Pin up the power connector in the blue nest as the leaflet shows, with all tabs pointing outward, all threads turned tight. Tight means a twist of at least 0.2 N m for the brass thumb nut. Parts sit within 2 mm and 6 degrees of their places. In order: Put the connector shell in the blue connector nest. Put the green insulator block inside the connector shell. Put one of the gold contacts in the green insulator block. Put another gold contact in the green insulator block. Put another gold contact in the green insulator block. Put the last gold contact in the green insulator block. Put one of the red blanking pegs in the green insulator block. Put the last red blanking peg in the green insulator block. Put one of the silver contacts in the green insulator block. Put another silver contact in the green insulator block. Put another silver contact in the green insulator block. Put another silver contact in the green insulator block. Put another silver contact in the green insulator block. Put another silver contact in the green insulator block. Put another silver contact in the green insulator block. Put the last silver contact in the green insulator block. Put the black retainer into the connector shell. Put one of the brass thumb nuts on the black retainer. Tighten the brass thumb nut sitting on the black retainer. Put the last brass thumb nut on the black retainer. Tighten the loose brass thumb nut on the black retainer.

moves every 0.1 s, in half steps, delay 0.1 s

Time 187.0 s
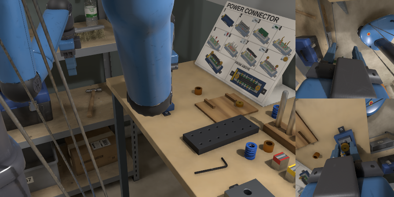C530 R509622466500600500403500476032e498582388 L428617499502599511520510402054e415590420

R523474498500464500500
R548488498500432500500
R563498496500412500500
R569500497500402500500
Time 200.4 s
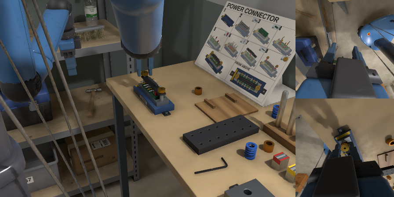C530 R495622498499600500597501525031e494561418 L428617499502599511520510402054e415590420

R498500499500392500500
R500498500500392500500
R500500500500390500500
R500500500500390500500
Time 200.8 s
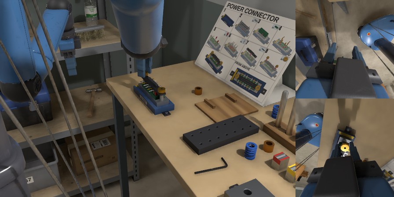C530 R495622498499600500547501588031e494561418 L428617499502599511520510402054e415590420

R500498500501392498500
R500498500501392498500
R500498500500390500500
R500498500500390500500
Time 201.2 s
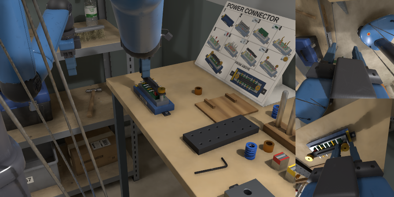C530 R495622498500600499466501594031e494560418 L428617499502599511520510402054e415590420

R501500498502392501500
R501500498502398501500
R500500500500408500469
R500500500500444500500
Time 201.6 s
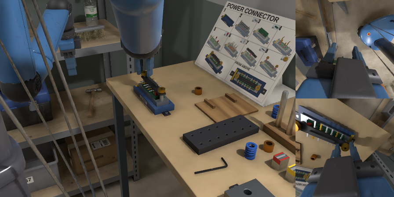C530 R495622498500600500409500541031e494561418 L428617499502599511520510402054e415590420

R500498500500482500500
hold
hold
hold
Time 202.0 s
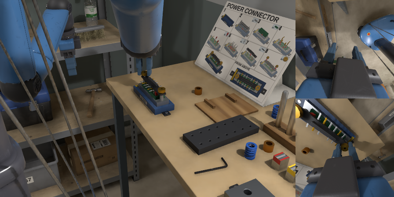C530 R495622498500600499403500525025e494560418 L428617499502599511520510402054e415590420

hold
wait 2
R500500500500540500500
R500500500500582500500
R501500498500600500500
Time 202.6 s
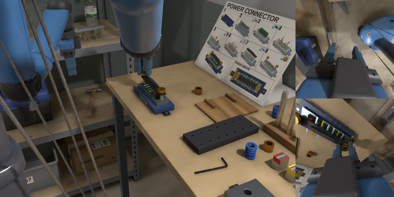C530 R495622498500600500411500545025e494560418 L428617499502599511520510402054e415590420

R501500498500606500500
R500500500499608502500
R500500500499610502500
R500500500500610500500
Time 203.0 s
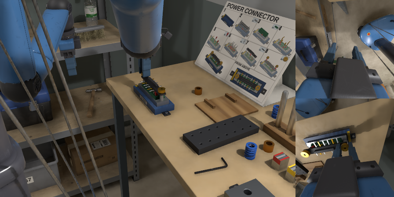C530 R494622498499600499472500596025e494560418 L428617499502599511520510402054e415590420

R500500500500608500500
R500500500500610500500
R501500498500610500500
R501500498500610500500
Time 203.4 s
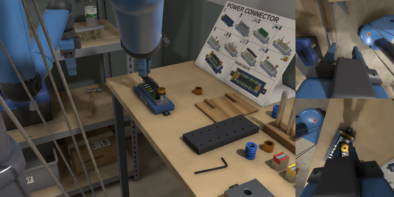C530 R494622498499600500553500585025e494561418 L428617499502599511520510402054e415590420

R501500498499608502500
R500500500499608502500
R500500500500610500500
R500500500500610500500
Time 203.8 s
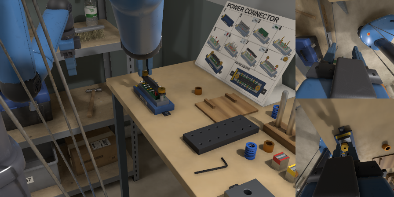C530 R495622498500600501598500518025e494561418 L428617499502599511520510402054e415590420

R500500500499608502500
R500500500499610502500
R500500500499610502500
R500500500499610502500
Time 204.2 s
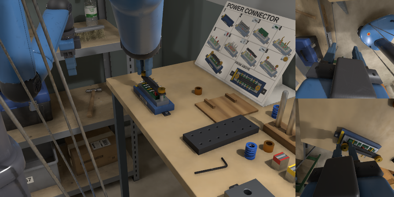C530 R495622498500600500579500439025e494561418 L428617499502599511520510402054e415590420

R500500500500610500500
R500500500500608500500
R500500500500608500500
R500500500500610500500
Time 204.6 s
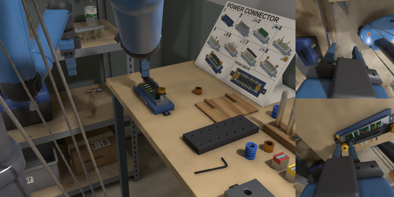C530 R495622498500600500508500400025e494561418 L428617499502599511520510402054e415590420

R500502500500610500500
R500502500500608500500
R500502500500608500500
R500502500500604500500
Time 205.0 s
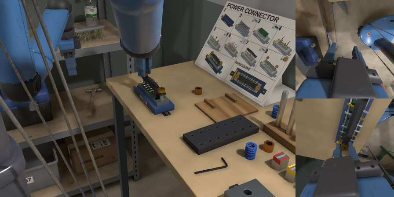C530 R495622498501600500431500427025e494561418 L428617499502599511520510402054e415590420

R500502500500592500500
R500502500500556500500
hold
R500502500500502500500
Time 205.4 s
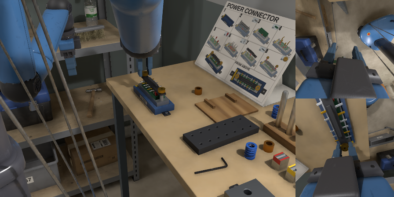C530 R495622498501600500404500473025e494560418 L428617499502599511520510402054e415590420

hold
R500500500500500500510
R500500500500500500506
hold
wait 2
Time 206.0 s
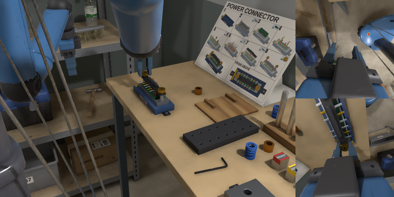C530 R495622498501600500403500474028e494561418 L428617499502599511520510402054e415590420

R500500500
R500500500500492500500
R500500500500458500500
R500498500500422500500
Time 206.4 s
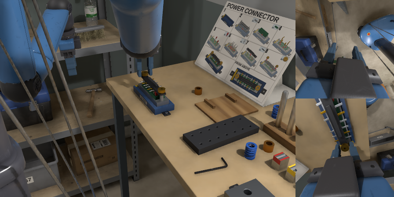C530 R495622498501600499404500472031e494560418 L428617499502599511520510402054e415590420

R500498500500402500500
R500500500500394500500
R500500500500392500500
R501500498500392500500
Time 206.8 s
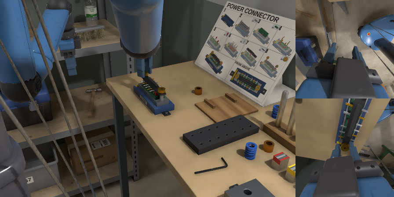C530 R495622498501600500445500417031e493561418 L428617499502599511520510402054e415590420

R501500498502390501500
R500500500500390500500
R500500500500392500500
R498498499500392500500
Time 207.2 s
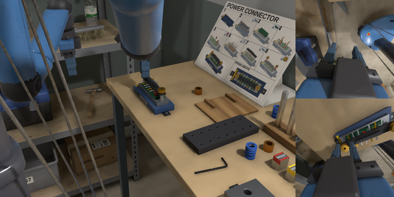C530 R495622498500600500525500403031e494561418 L428617499502599511520510402054e415590420

R498500499500390500500
R500500500500390500500
R500498500500392500500
R500498500500392500500
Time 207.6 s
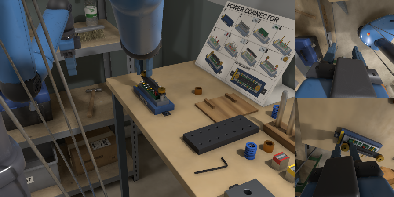C530 R495622498500600500589501454031e494561418 L428617499502599511520510402054e415590420

R500500500501390498500
R501500498501390498500
R499500497500390500500
R500500500500392500500
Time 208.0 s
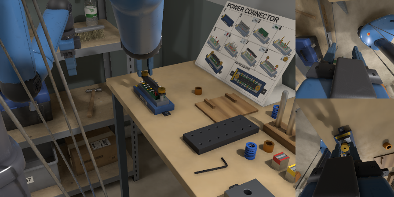C530 R495622498500600500594500535031e494561418 L428617499502599511520510402054e415590420

R500498500500392500500
R500498500500390500500
R500500500500390500500
R500500500500392500500
